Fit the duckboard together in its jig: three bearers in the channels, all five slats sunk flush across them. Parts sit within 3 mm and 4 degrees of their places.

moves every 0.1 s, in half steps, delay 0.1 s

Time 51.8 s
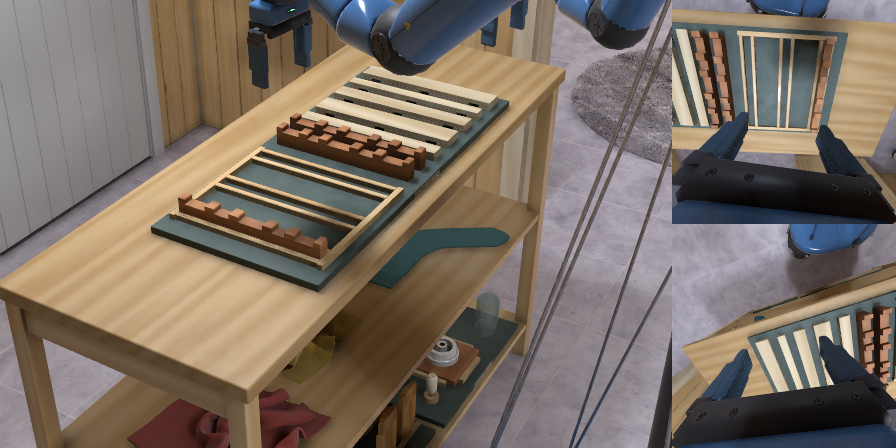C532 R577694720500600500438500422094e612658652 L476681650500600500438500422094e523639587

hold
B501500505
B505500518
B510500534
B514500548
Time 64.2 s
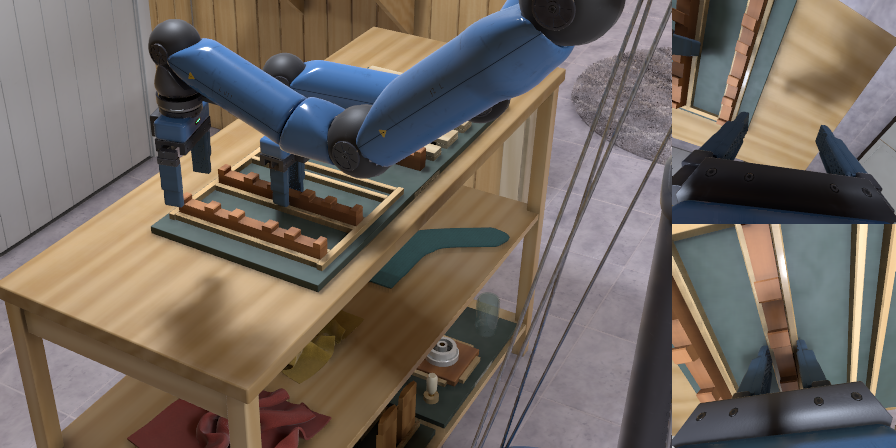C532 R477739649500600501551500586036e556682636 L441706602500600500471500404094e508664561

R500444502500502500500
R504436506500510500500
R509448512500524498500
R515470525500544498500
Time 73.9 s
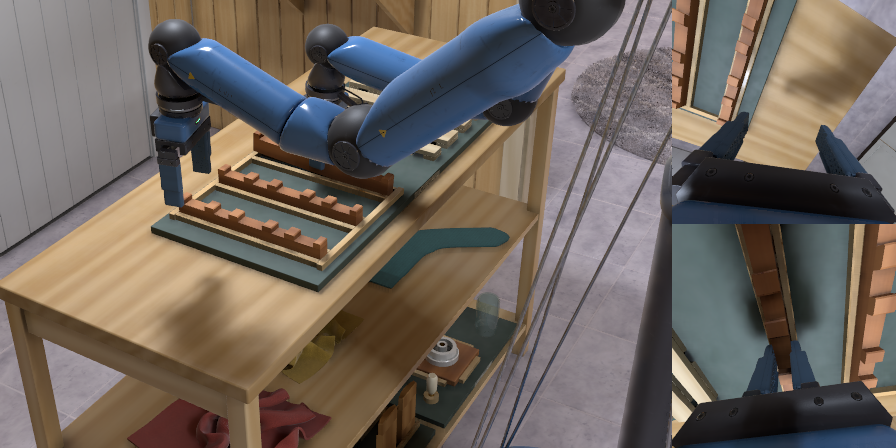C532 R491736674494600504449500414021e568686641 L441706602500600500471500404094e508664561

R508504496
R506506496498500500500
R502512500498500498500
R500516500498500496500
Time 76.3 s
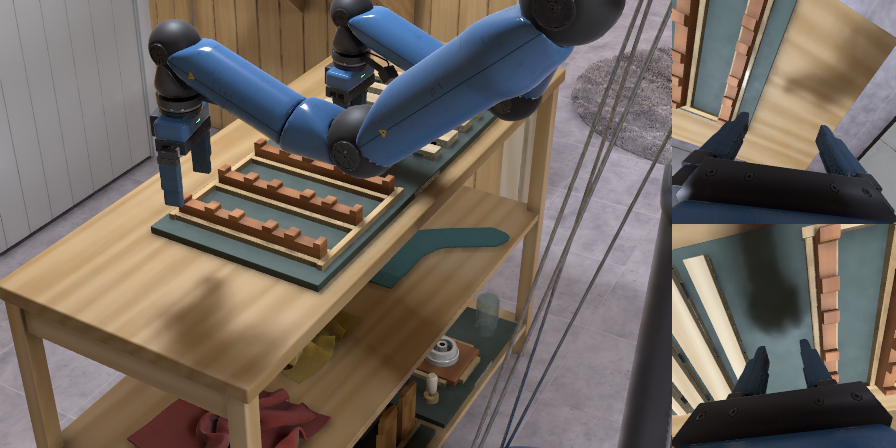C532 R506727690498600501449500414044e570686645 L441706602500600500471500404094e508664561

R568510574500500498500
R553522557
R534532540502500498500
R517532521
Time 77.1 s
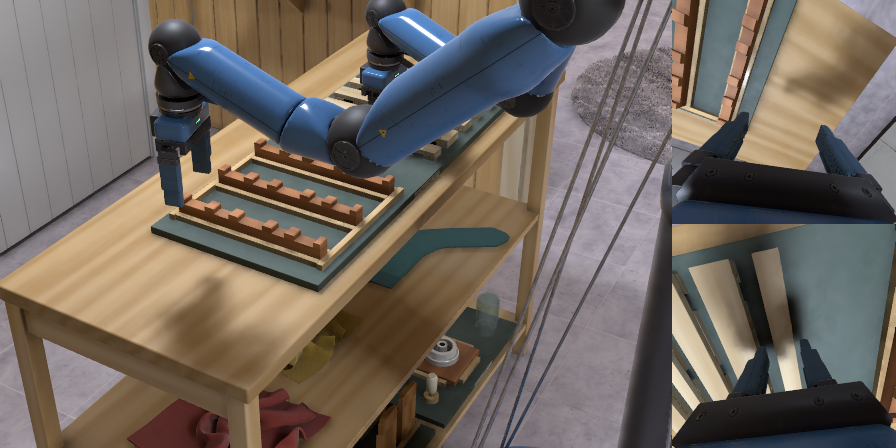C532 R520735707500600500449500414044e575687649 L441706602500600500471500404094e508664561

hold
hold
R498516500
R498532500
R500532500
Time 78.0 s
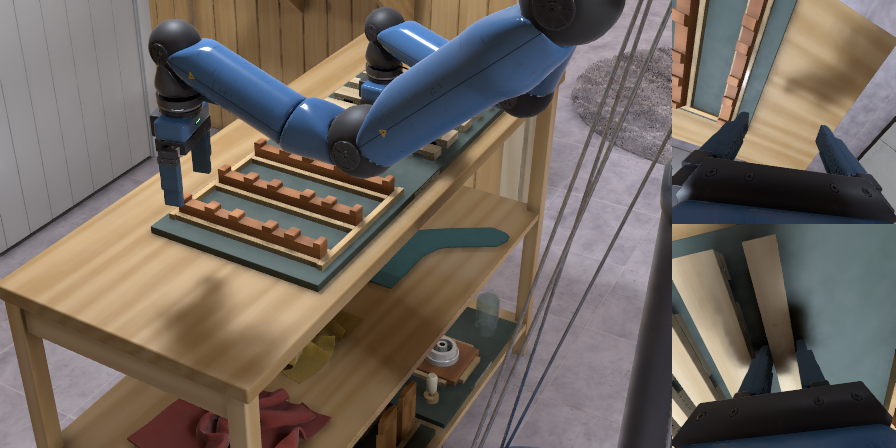C532 R520742707500600500449500414029e576687649 L441706602500600500471500404094e508664561

hold
hold
R500494500
R500466500
R500436498
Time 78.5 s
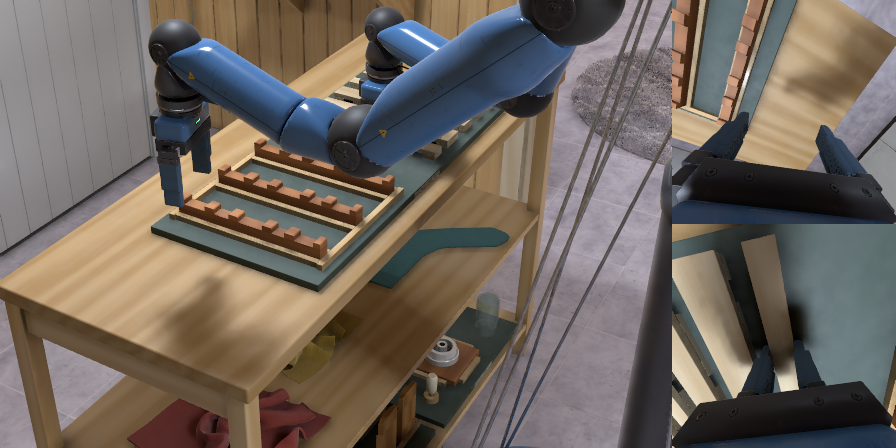C532 R520741707500600500449500414029e576687649 L441706602500600500471500404094e508664561

R494426492500494500500
R483436485500484500500
R460460466498464500500
R437486446498446498500
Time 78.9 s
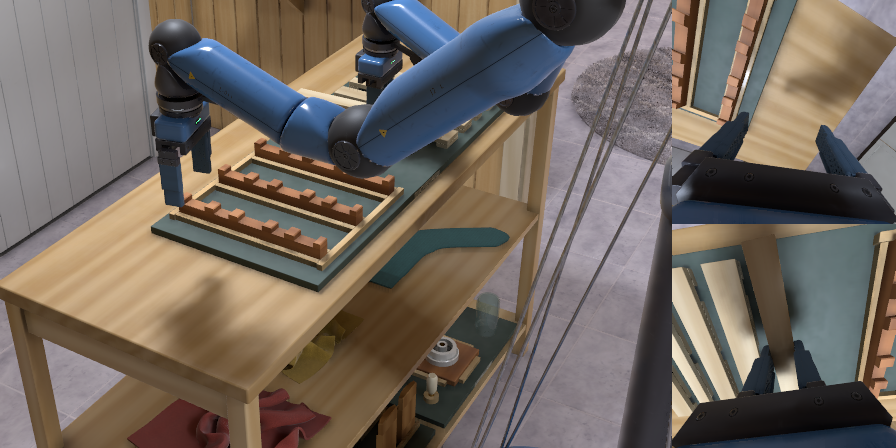C532 R517727704500600501457500410029e574686650 L441706602500600500471500404094e508664561

R420498433500432498500
R411500425500424502500
R411500421500422502500
R411498423500420502500
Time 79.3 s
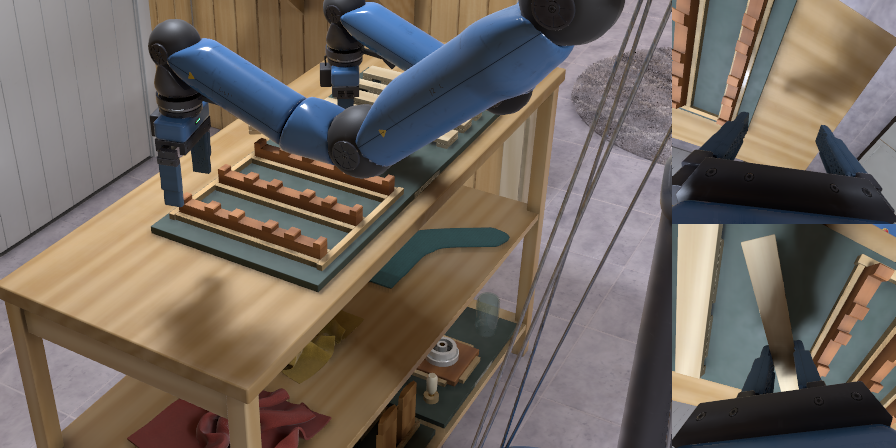C532 R500726689501600500508500400029e567685648 L441706602500600500471500404094e508664561

R411498423498420502500
R411498425498422502500
R418498429500428500500
R426500436500436500500
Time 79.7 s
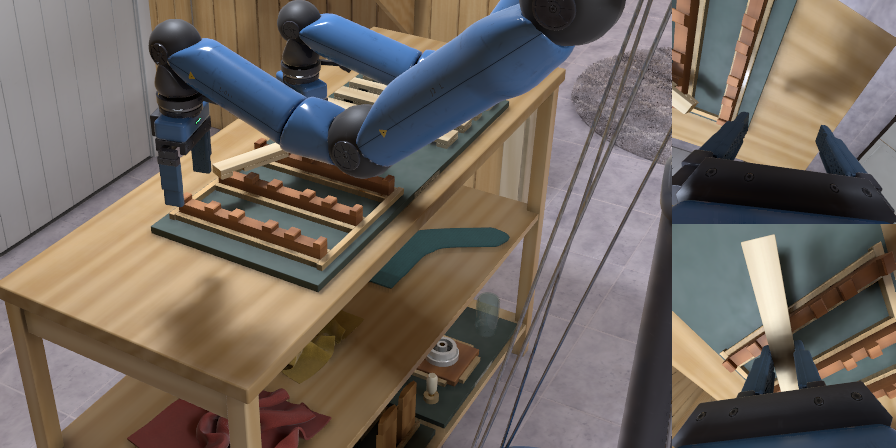C532 R480726672501600500563500423029e556681645 L441706602500600500471500404094e508664561

R445506451500452502500
R464512468500468502500
R483518485498484502500
R494520496498494502500
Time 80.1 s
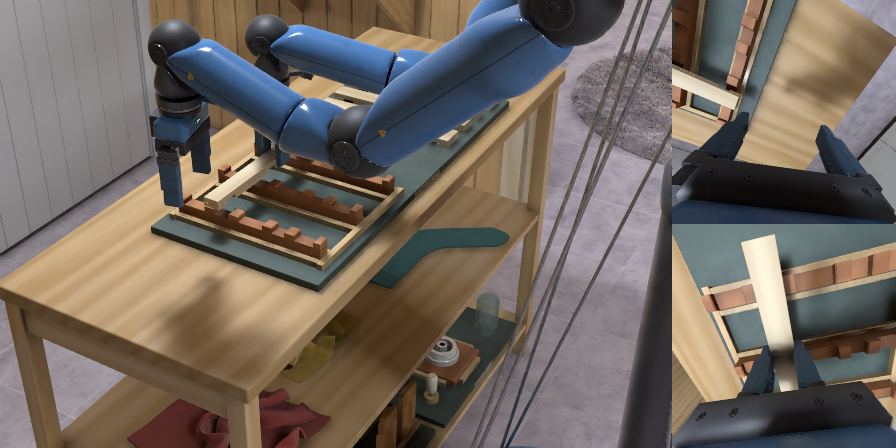C532 R469728662501600500585500447029e547676642 L441706602500600500471500404094e508664561

R500512500
hold
hold
R500500500
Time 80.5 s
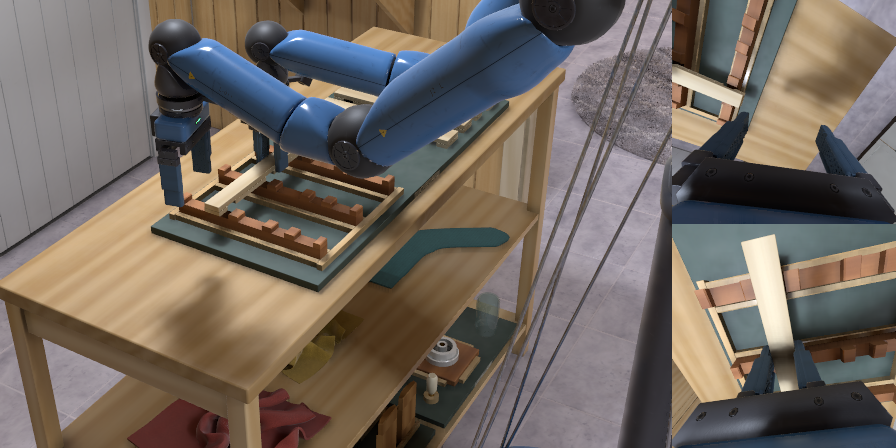C532 R469731662500600500586500449029e547676642 L441706602500600500471500404094e508664561

R500504500
R502508500502500500500
R502508500
R500508500
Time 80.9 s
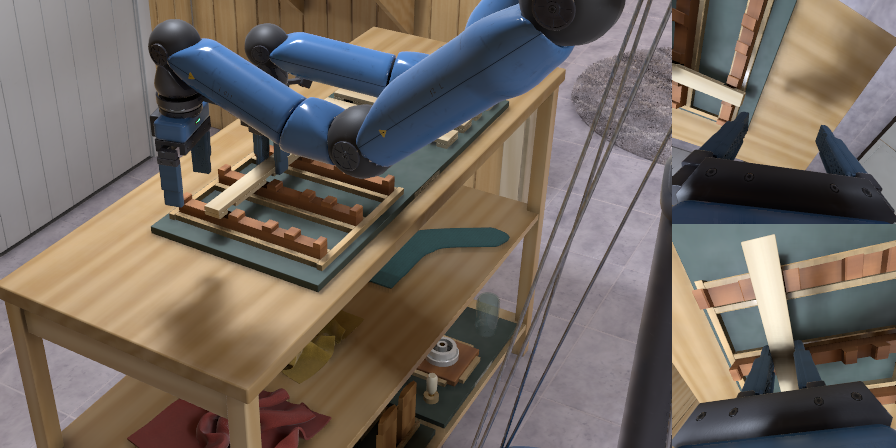C532 R469732662500600501586500449029e547676642 L441706602500600500471500404094e508664561

R500510500
R500510500
R502510500
R500508500
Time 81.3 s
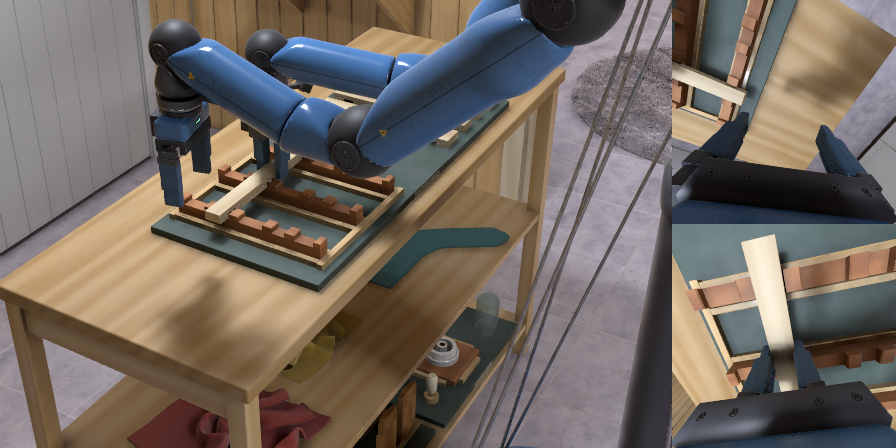C532 R469734662500600501586500448029e547676642 L441706602500600500471500404094e508664561

R500510500
R502510500
R502510500
R500508500
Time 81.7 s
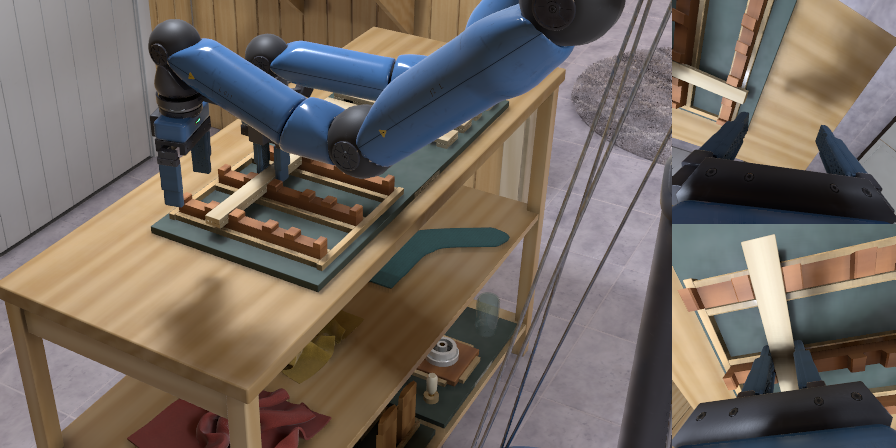C532 R469737662500600501586500449029e547676642 L441706602500600500471500404094e508664561

hold
hold
hold
R502502500
R502500500500500500510
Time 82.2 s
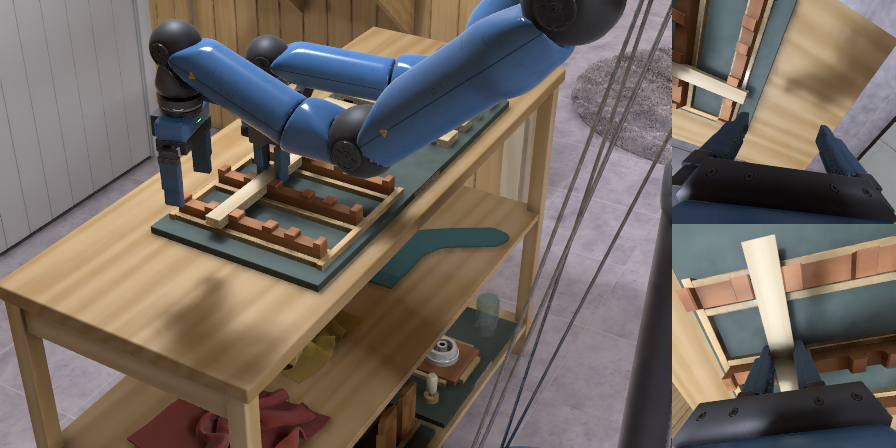C532 R469737662500600500586500449029e547676642 L441706602500600500471500404094e508664561

hold
hold
hold
R500494500
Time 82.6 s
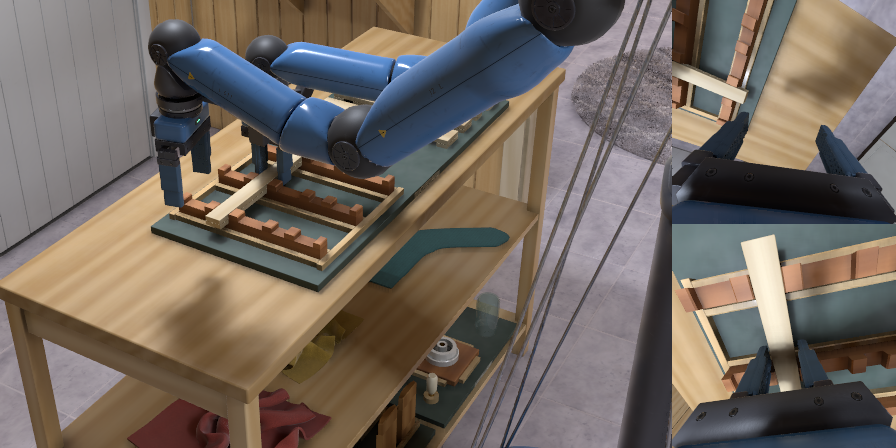C532 R469737662500600500586500449039e547676642 L441706602500600500471500404094e508664561

R500468502
R504444506500504500523
R521446519500516500500
R540464538500528500500
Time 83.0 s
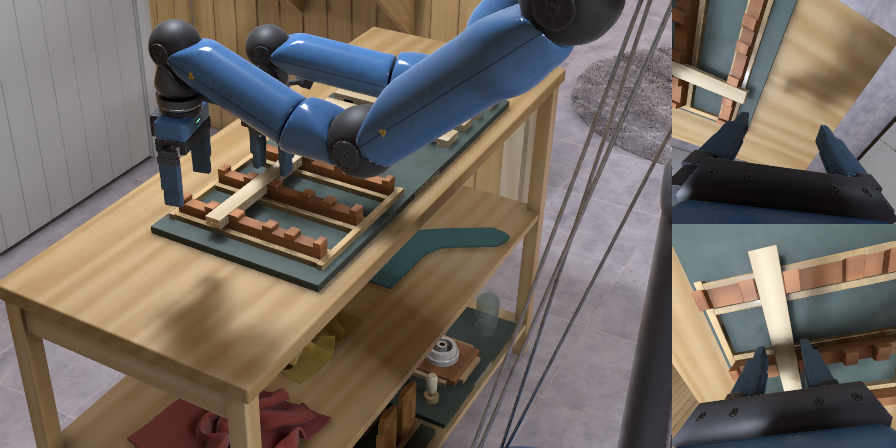C532 R470730663500600500585500448053e547677642 L441706602500600500471500404094e508664561

R564484560500546500500
R583498579500562498500
R591506589500570498500
R594506593500572500500
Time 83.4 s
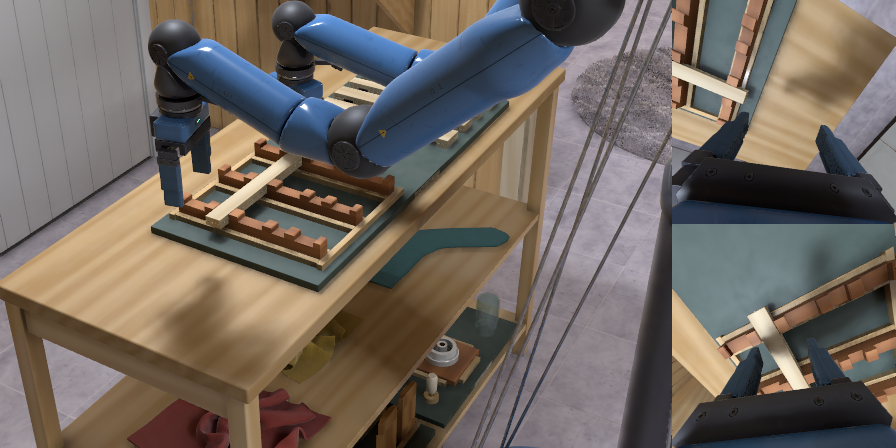C532 R482726675500600500563500423062e556681645 L441706602500600500471500404094e508664561

R595506591500570500500
R595504591500570498500
R593504591500572498500
R593506591500570500500
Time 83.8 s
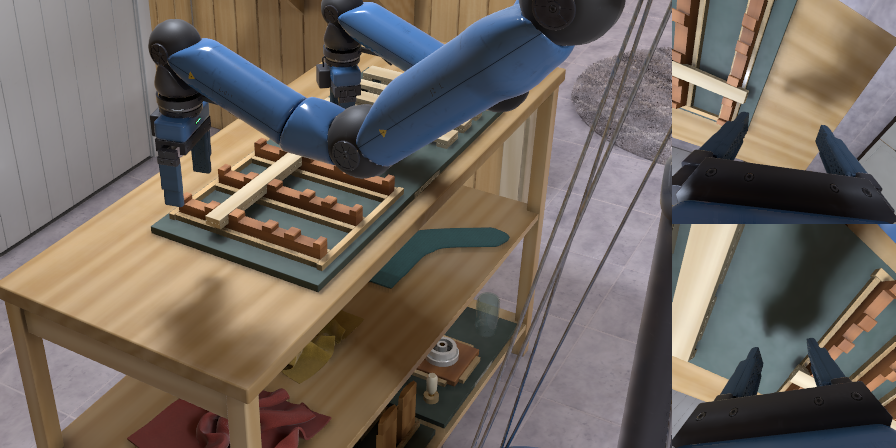C532 R503727695500600500514500401062e567684650 L441706602500600500471500404094e508664561

R589506587502566500500
R583506579502562498500
R566516562500550498500
R545526543500534500500
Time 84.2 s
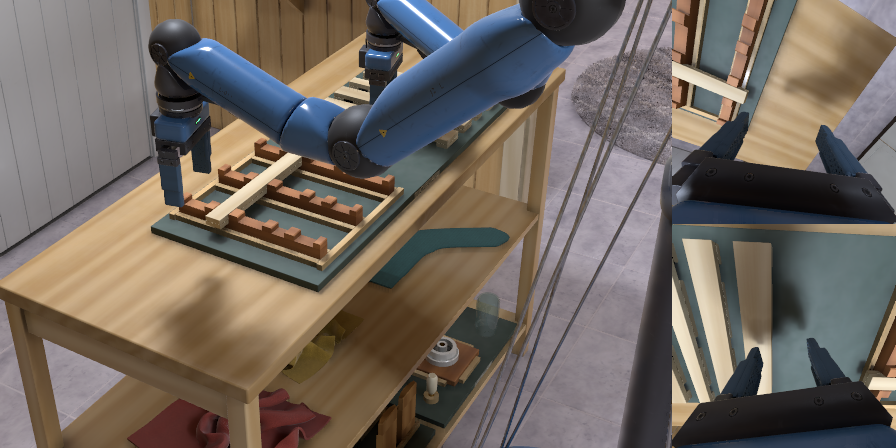C532 R522729714500600500464500407062e573685654 L441706602500600500471500404094e508664561

R521530523502518500500
R508526508
R502516502
hold
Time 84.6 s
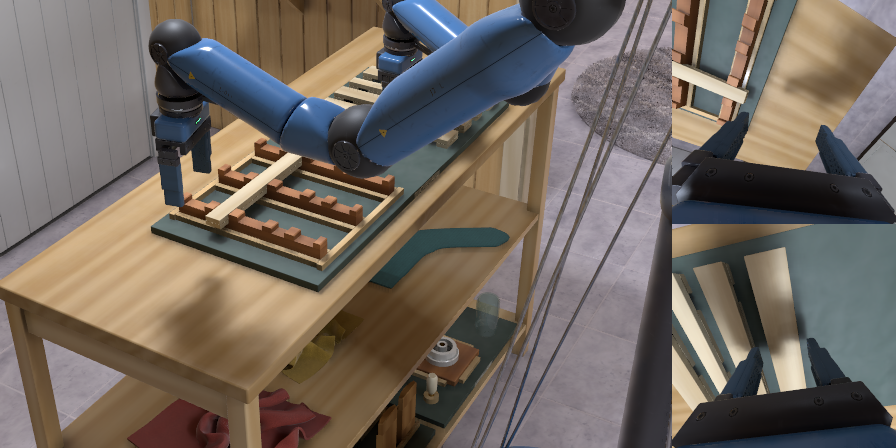C532 R529735720500600500448500414062e575685656 L441706602500600500471500404094e508664561

R500498500500500500500
R500498500
hold
hold
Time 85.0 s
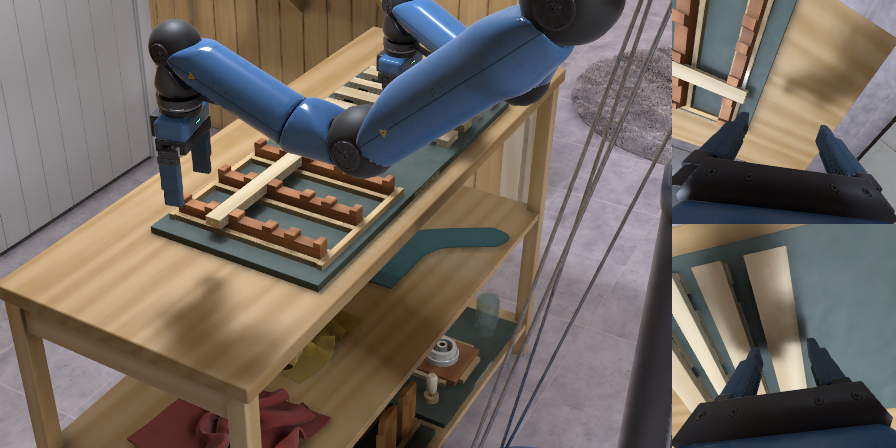C532 R529735721500600500448500414062e575685656 L441706602500600500471500404094e508664561

R500516500
R500532500
R500532498
R500524498500500500460
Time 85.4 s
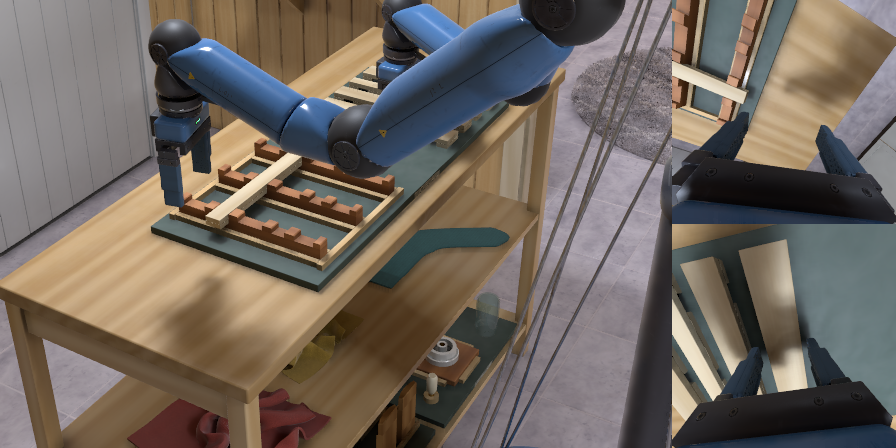C532 R529740721500600500449500414062e575685656 L441706602500600500471500404094e508664561

R500514500500500500460
R500504500500500500460
hold
R500498500500500500460
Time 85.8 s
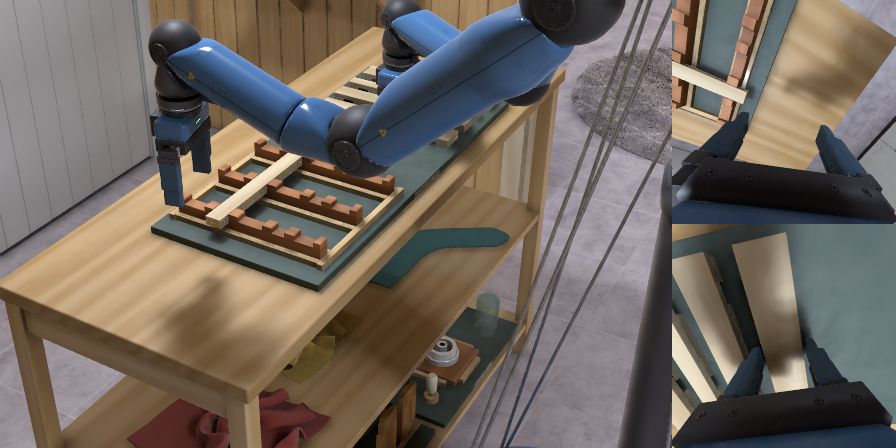C532 R528742721500600500449500414051e575685656 L441706602500600500471500404094e508664561

R500500500500500500460
R500494500500500500490
R500470500500500500490
R500442500500500500490
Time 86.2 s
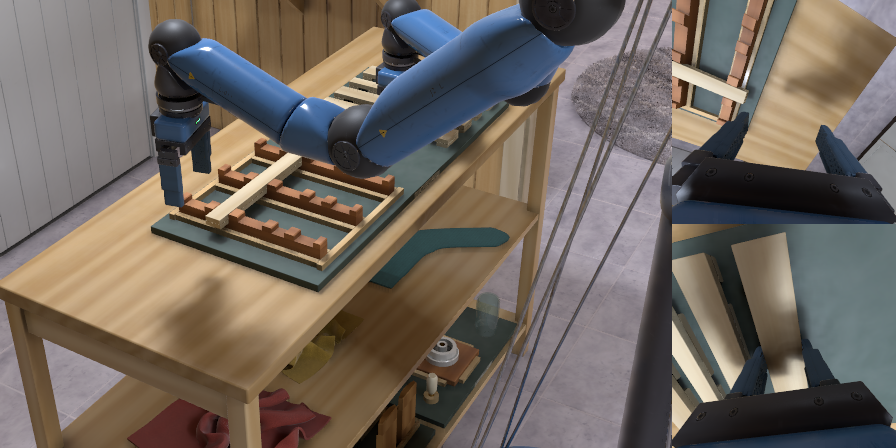C532 R529741721500600500449500414047e575685656 L441706602500600500471500404094e508664561

R496428494500496500500
R489432483500488500500
R472456460500474500500
R454482437500458500500
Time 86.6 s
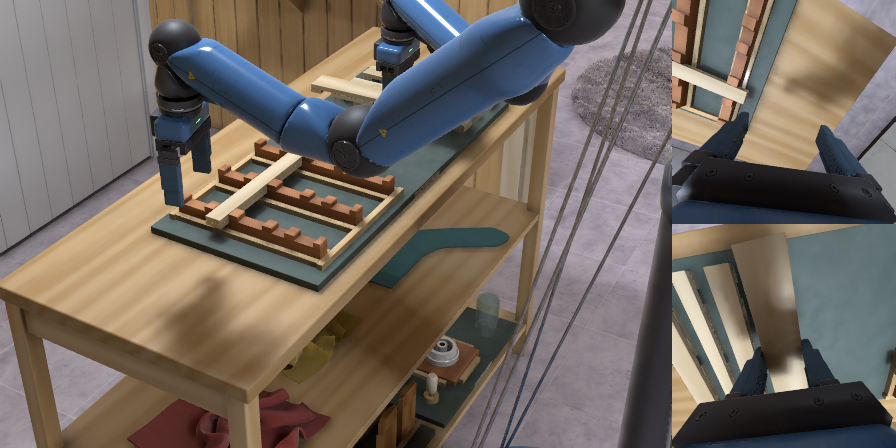C532 R527727718500600500454500411047e574685656 L441706602500600500471500404094e508664561

R441496417500442500500
R432500404500434500500
R428500398500432500500
R428500398498432500500
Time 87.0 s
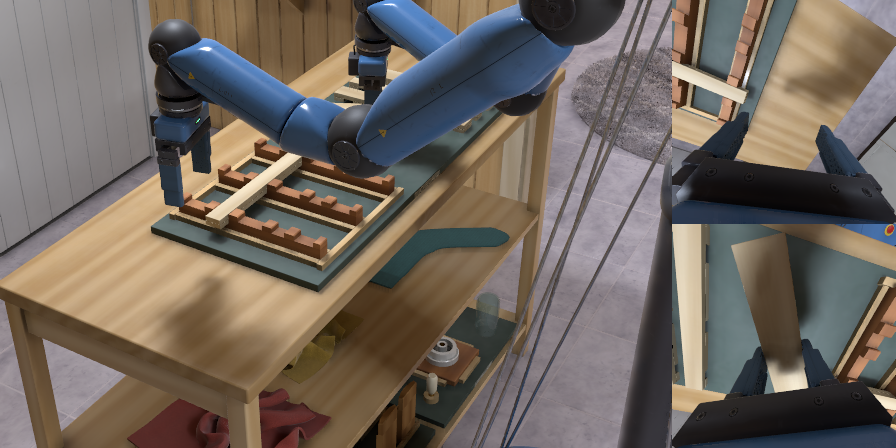C532 R513726699501600501497501400047e573686649 L441706602500600500471500404094e508664561

R428500398498430500500
R428498400498430502500
R426498400498430502500
R428500400498432502500
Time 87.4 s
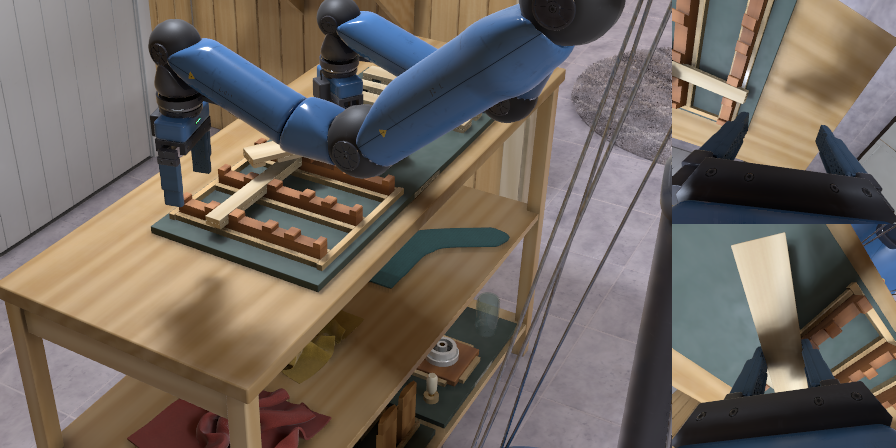C532 R498726677501600500549500413047e568686643 L441706602500600500471500404094e508664561

R435500410500438502500
R445500423500448500500
R459506444498462500500
R474514465498476502500
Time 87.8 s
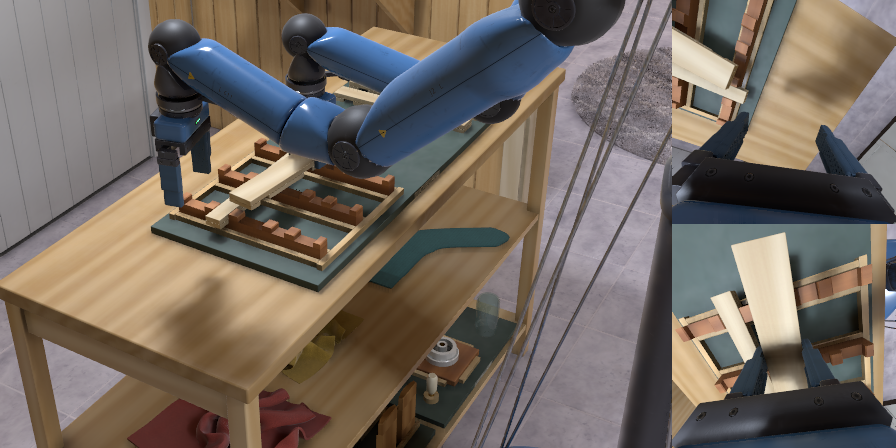C532 R484727658501600501581500442047e561684639 L441706602500600500471500404094e508664561

R487518483498488502500
R498518494
R500510500500500500500
R502504500
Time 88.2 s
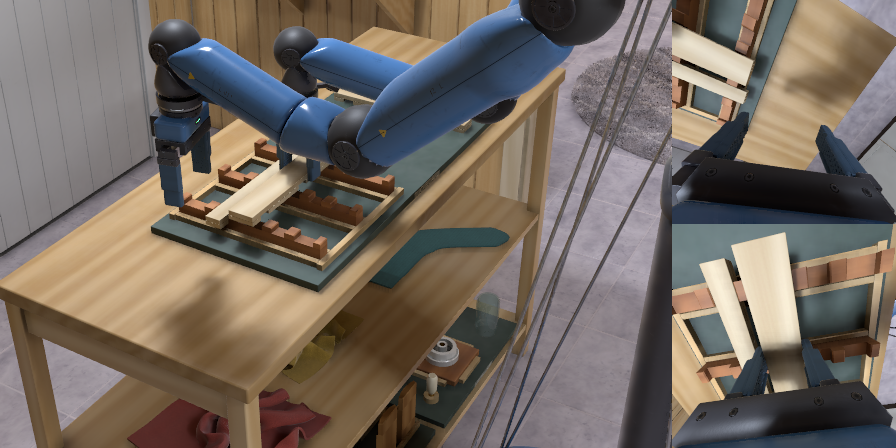C532 R482731655500600500586500449047e559683638 L441706602500600500471500404094e508664561

hold
hold
hold
R500502500
R500506500500500502500
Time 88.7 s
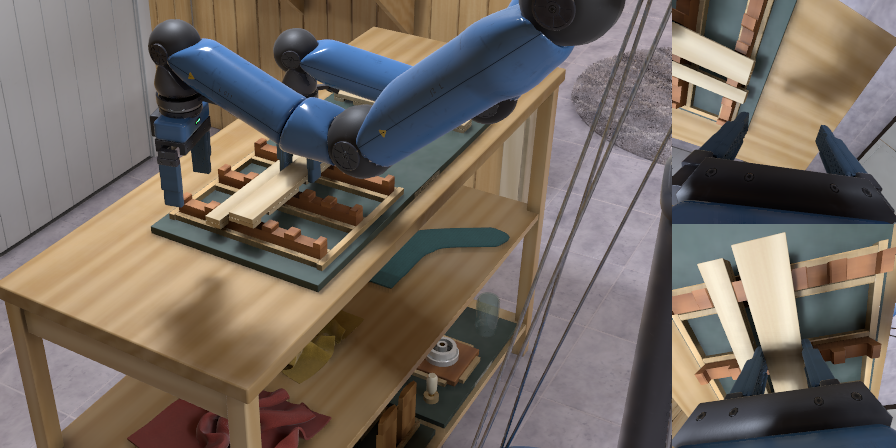C532 R482731655500600500586500448047e559683637 L441706602500600500471500404094e508664561

R500508500
R502508498
R500508498
R500510500
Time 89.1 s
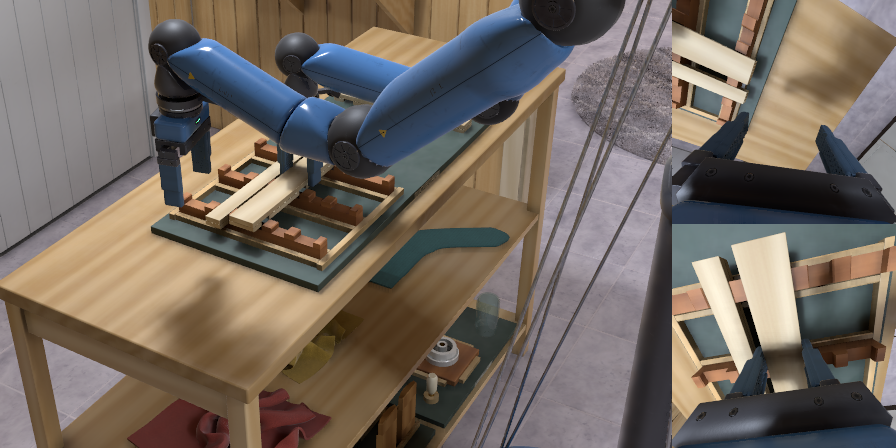C532 R482733654500600500586500448047e560684637 L441706602500600500471500404094e508664561

R500510500
R502510500
R500508500
R500508500
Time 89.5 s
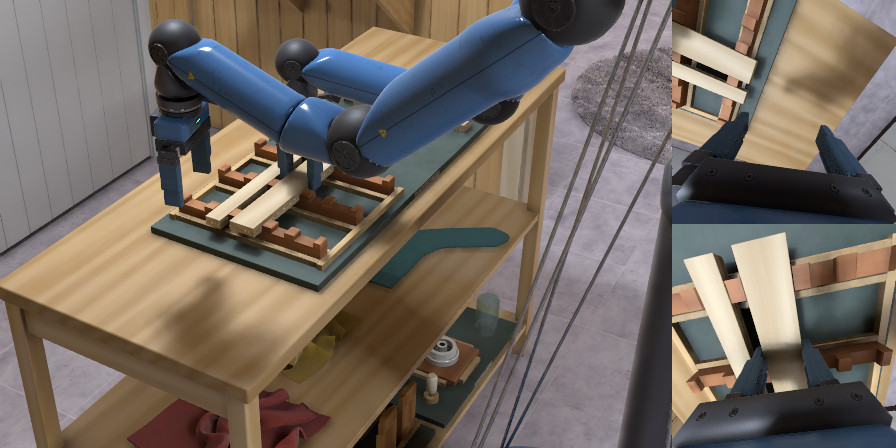C532 R482736655500600500586500448047e560684637 L441706602500600500471500404094e508664561

R500508500
R502508500
hold
hold
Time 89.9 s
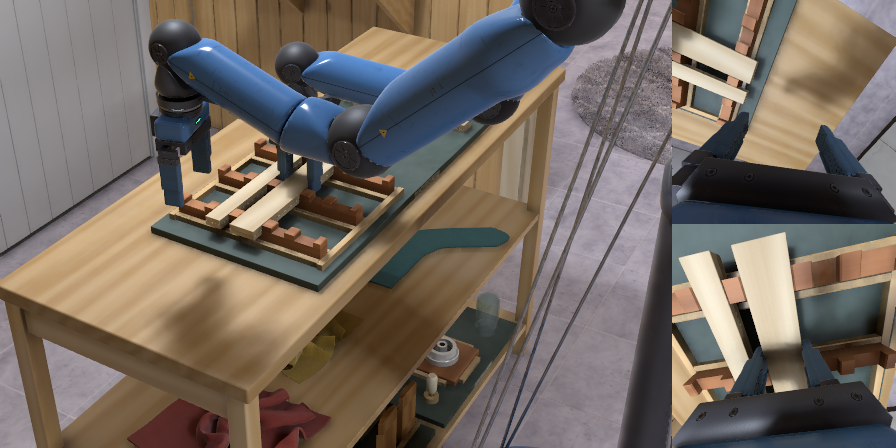C532 R482737655500600500586500448047e560684637 L441706602500600500471500404094e508664561

hold
R500502500
R500500500500500500510
hold
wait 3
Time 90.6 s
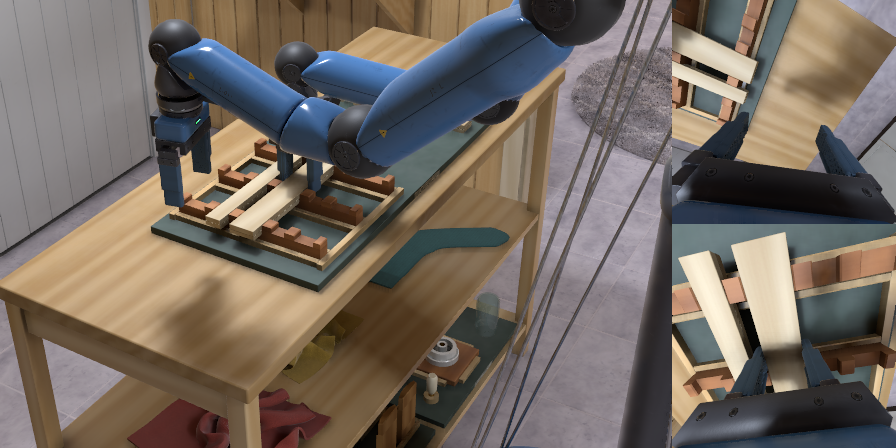C532 R482737655500600500586500448051e560684637 L441706602500600500471500404094e508664561

hold
R502494500
R502468500
R504446506500502500492
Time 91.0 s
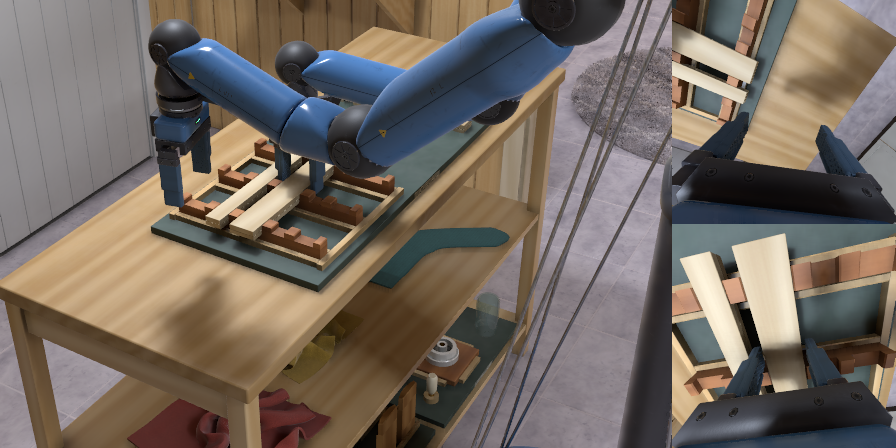C532 R482736655500600500586500448057e560684637 L441706602500600500471500404094e508664561

R515446523500512500500
R533462546500526500500
R552484573500542500500
R568498596500554498500
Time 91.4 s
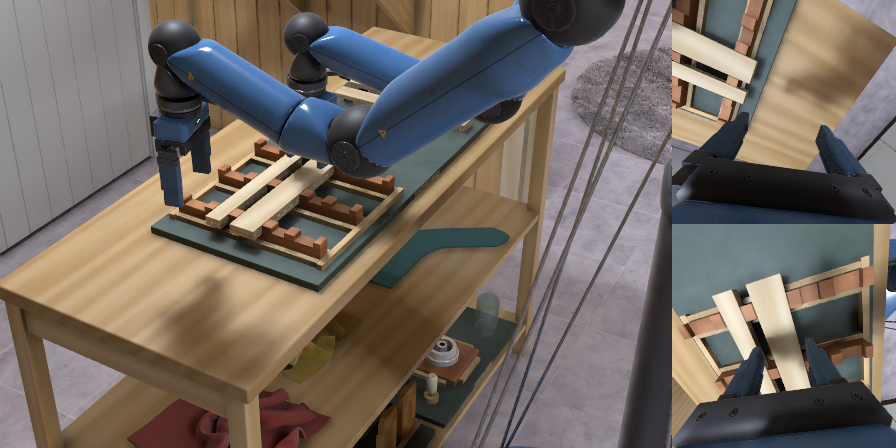C532 R487726662499600500578501437053e561684639 L441706602500600500471500404094e508664561

R574504606500558498500
R574506606500560500500
R574506606502560500500
R574504606502560498500
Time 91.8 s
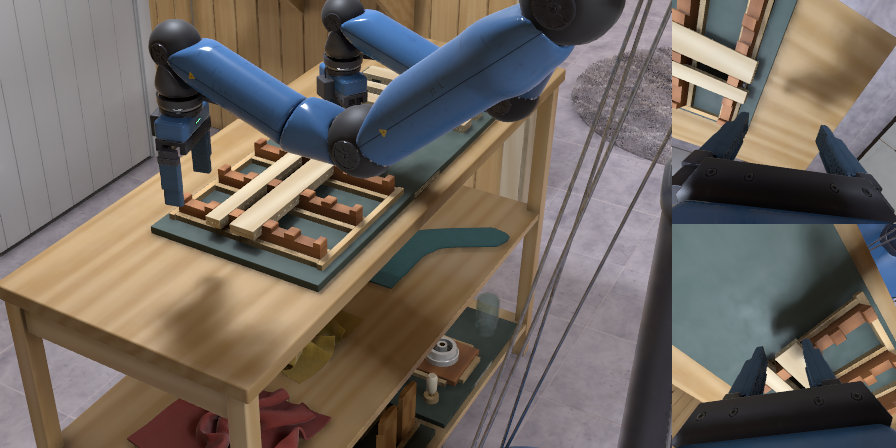C532 R503727685499600500543500410049e569686644 L441706602500600500471500404094e508664561

R576504606500560498500
R574504606500560500500
R574504608502560500500
R574504608502560498500
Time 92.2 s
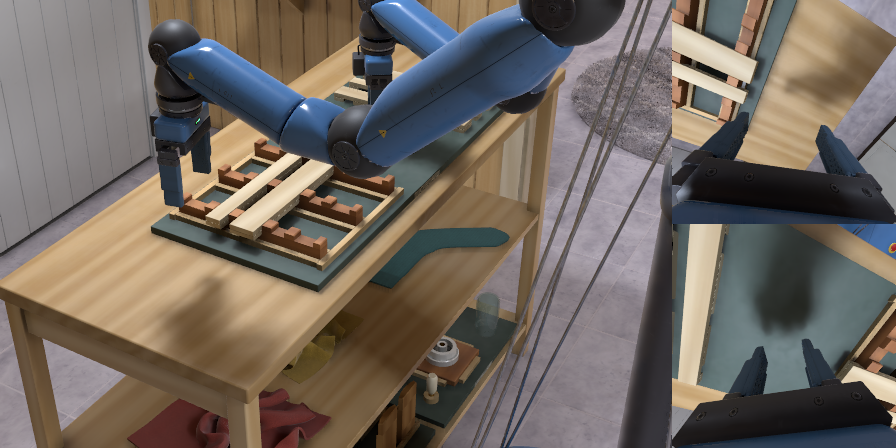C532 R519728708499600500499500400049e573686651 L441706602500600500471500404094e508664561

R572504604500558498500
R566506596500554500500
R552516575502542500500
R537526554502530500500
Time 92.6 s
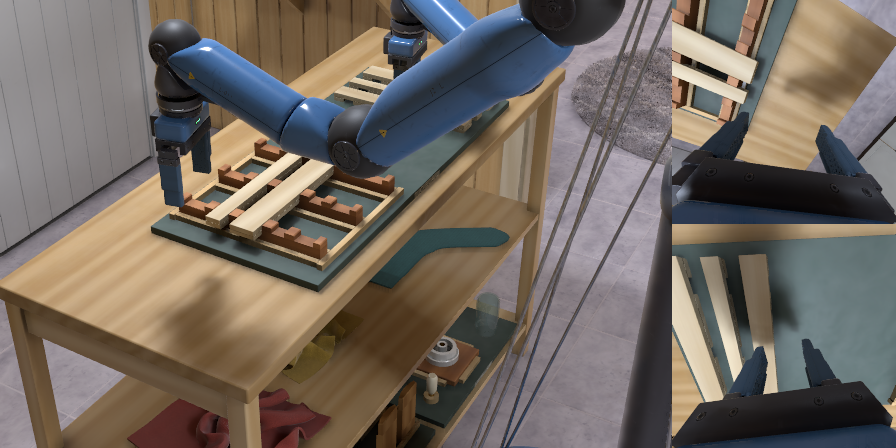C532 R534729730500600499458499409049e574683661 L441706602500600500471500404094e508664561

R520528529502516498500
R507526510502506498500
R500516502
hold
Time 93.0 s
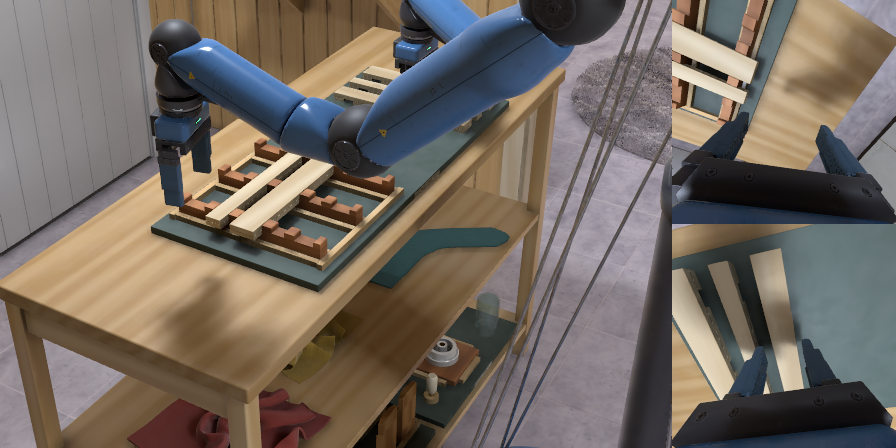C532 R538735735500600500448500415049e575681665 L441706602500600500471500404094e508664561

hold
hold
R500516500
R498530498
R498532498
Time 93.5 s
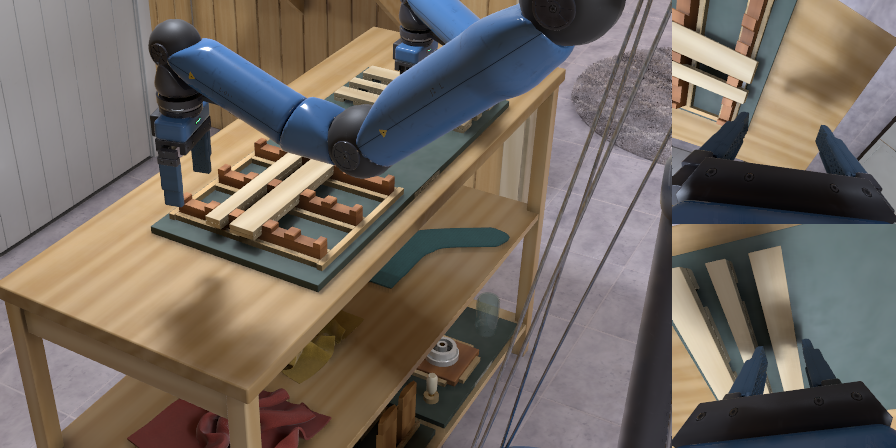C532 R537737735500600500448500414049e575681665 L441706602500600500471500404094e508664561

R500524500500498502460
R502512500500500502460
R502504500500500500460
R500500500500500500460
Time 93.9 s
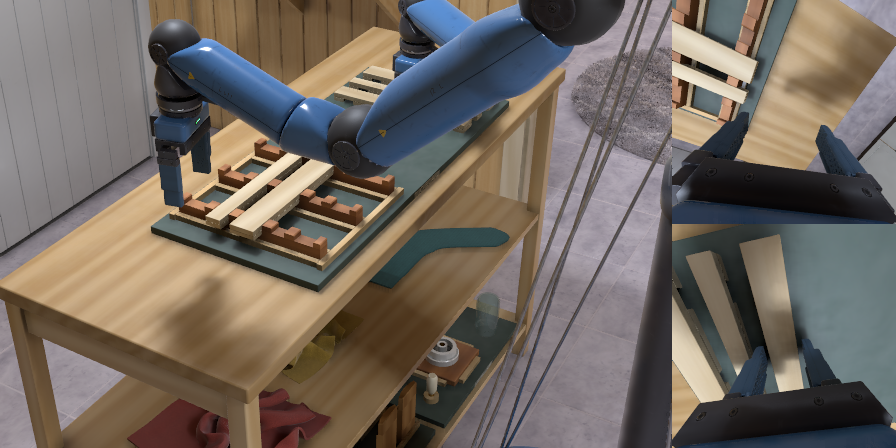C532 R537742735500600500449500414047e575682665 L441706602500600500471500404094e508664561

R500498500500500500464
hold
R500494500
R500468500
R500440498
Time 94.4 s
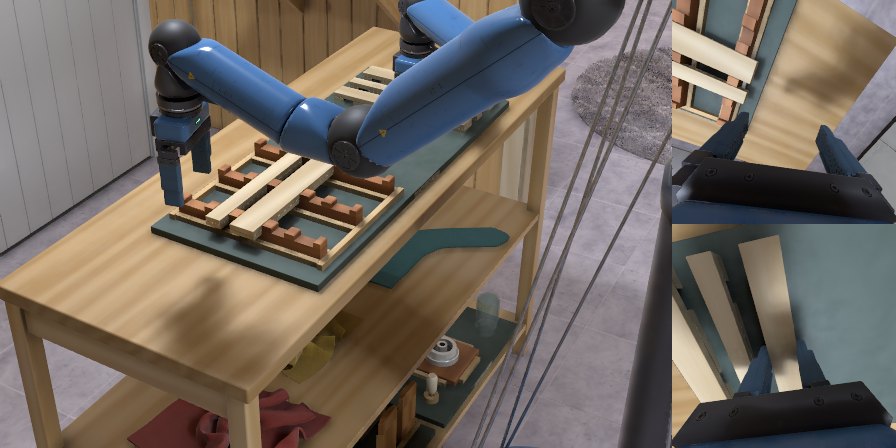C532 R537742735500600500449500414035e575682665 L441706602500600500471500404094e508664561

R497428490500496500500
R493434478500490500500
R481458447500474500500
R469484416500460500500
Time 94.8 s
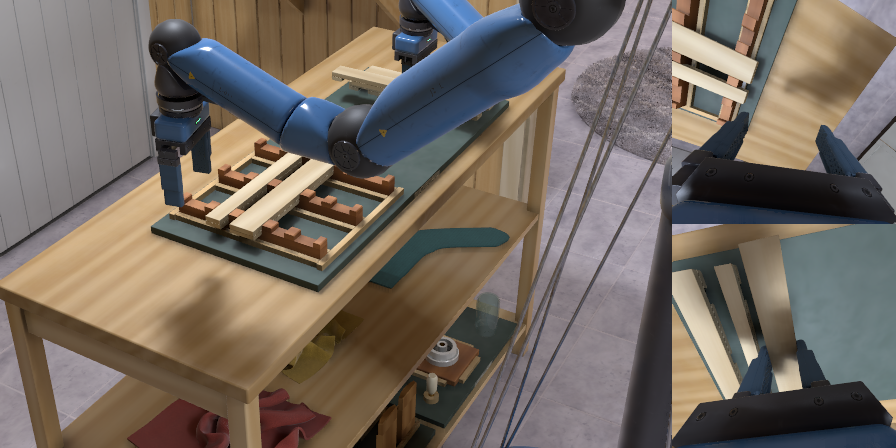C532 R537728733500600500452500412035e575682664 L441706602500600500471500404094e508664561

R462498394500450500500
R459500382498444500500
R459500378498442500500
R459500378498442500500
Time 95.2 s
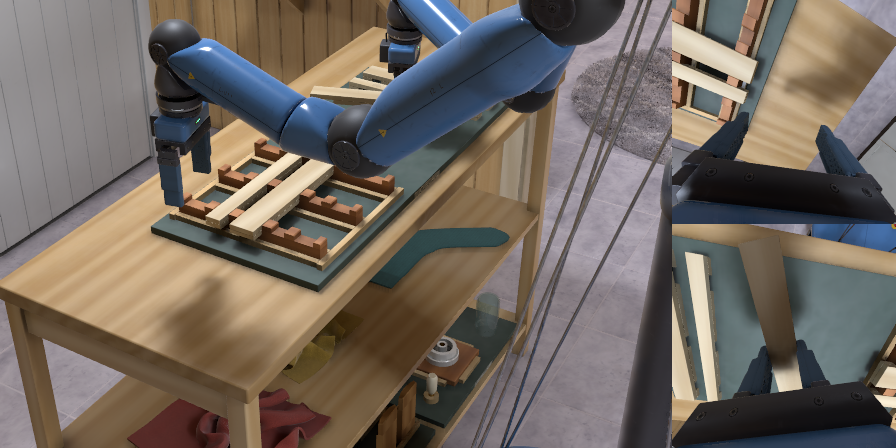C532 R529726711500600501486500401035e578687651 L441706602500600500471500404094e508664561

R457502378498442500500
R457502378500440500500
R457500376500440500500
R457500376498442500500
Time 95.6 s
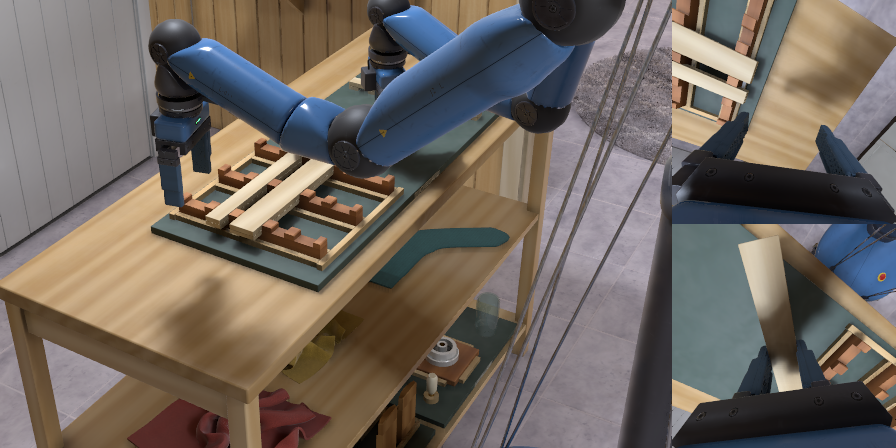C532 R520726685500600501530501405035e582689639 L441706602500600500471500404094e508664561

R457500378498442500500
R457500380498442500500
R462500390498448500500
R466502404498454500500
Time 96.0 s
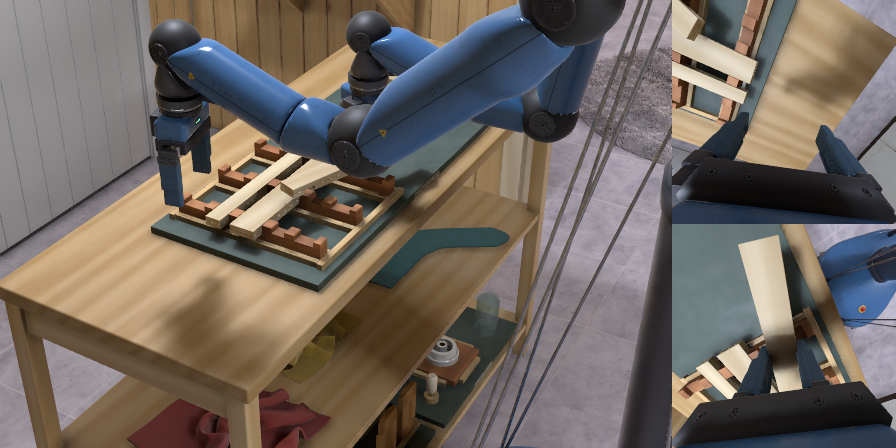C532 R511726658501600501568500427035e583690633 L441706602500600500471500404094e508664561

R474508429498466500500
R483516455498478502500
R491520477498488502500
R495520490
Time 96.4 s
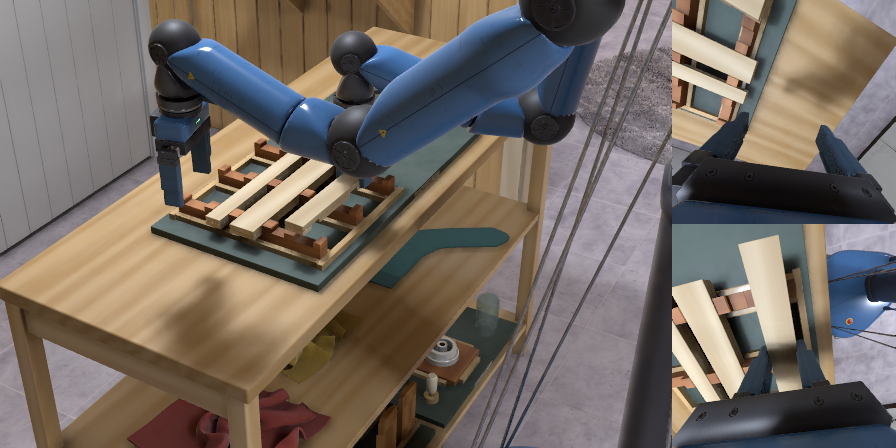C532 R505728642500600501585500447035e582690631 L441706602500600500471500404094e508664561

R500512498
hold
hold
hold
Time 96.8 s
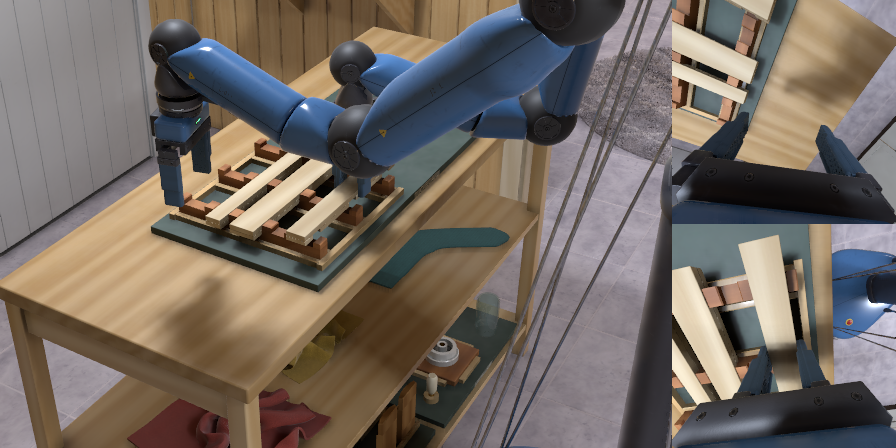C532 R505731641500600500586500449035e582690631 L441706602500600500471500404094e508664561

R500502500
R500506500
R500508500
R500508500
R500508498
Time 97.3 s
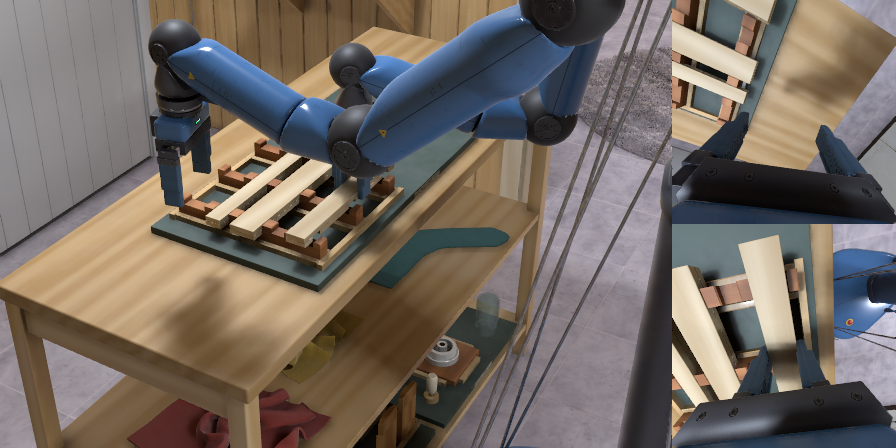C532 R505732641500600500586500449035e582690631 L441706602500600500471500404094e508664561

R500510498
R500510500
R502510500
R502510500
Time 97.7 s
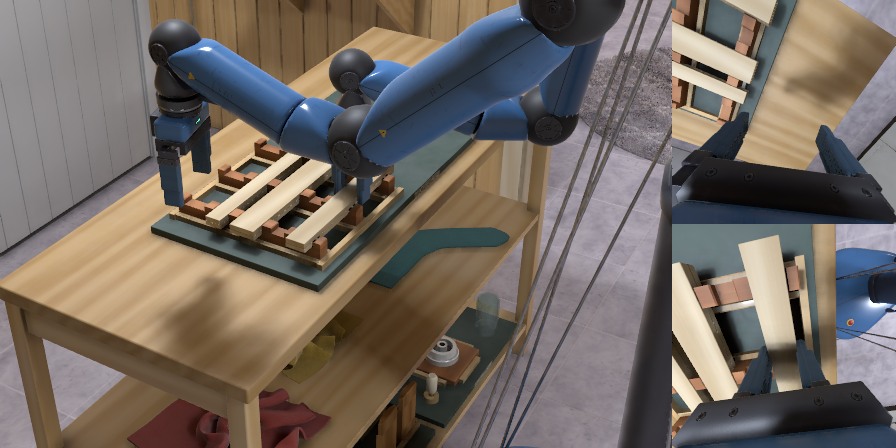C532 R504734641500600500586500449035e583690631 L441706602500600500471500404094e508664561

R500510500
R500508500
R500506500
R500506500
